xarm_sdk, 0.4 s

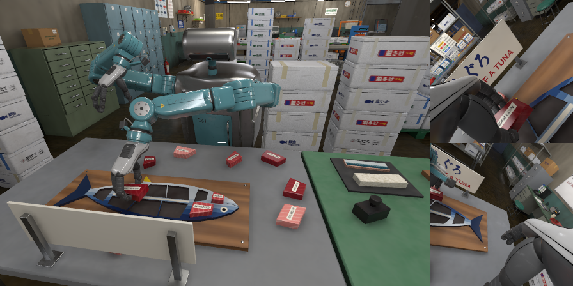R 460 -253 239, 0 0 -100, 94 -35 0, 96, tips 15 -12 123, 21 106 124, 4 106 125. L 688 -30 88, 0 0 -100, -100 -8 0, 38, tips 15 -17 124, 21 -70 126, 4 -70 125. Base. Camera 1042 372 492, -81 -33 -48, -37 93 -2
right.set_servo_cartesian([459.8, -252.9, 238.7, -179.9, -0.1, 69.5])
right.set_gripper_position(850)
right.move_thumb(15.0, -12.0, 123.1)
right.move_index(21.2, 105.7, 124.2)
right.move_middle(4.1, 106.4, 125.3)
left.set_servo_cartesian([688.2, -29.6, 88.1, 180.0, 0.2, -85.5])
left.set_gripper_position(340)
left.move_thumb(15.2, -16.8, 124.2)
left.move_index(21.1, -70.2, 125.7)
left.move_middle(4.0, -70.2, 125.1)
base.move(0.0, 0.0, 0.0)

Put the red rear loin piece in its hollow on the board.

right.set_servo_cartesian([459.6, -252.7, 239.0, -179.9, -0.1, 69.5])
right.move_index(21.2, 105.6, 124.3)
right.move_middle(4.0, 106.3, 125.3)
left.set_servo_cartesian([690.5, -81.2, 66.8, 180.3, -0.3, -89.6])
left.set_gripper_position(205)
left.move_thumb(15.2, -23.5, 123.4)
left.move_index(20.9, -66.1, 124.3)
left.move_middle(4.3, -66.7, 124.2)
base.move(-0.2, 0.1, 0.0)
